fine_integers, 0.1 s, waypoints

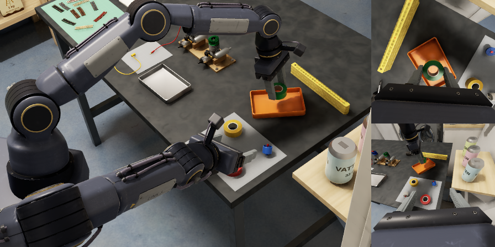R 518 274 173, 28 77 -57, 94 -34 1, 85. L 564 597 65, 18 -6 -98, -30 -95 0, 51. Camera 727 -487 1088, -27 64 -72, 95 28 -10
51838,27407,17254,-19561,-13867,-10266,8476,56371,59736,6486,30634,-4775,2842,5085

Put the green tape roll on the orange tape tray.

51829,27392,17262,-19571,-13895,-10283,8476,56156,59810,4153,30629,-4768,2844,4075
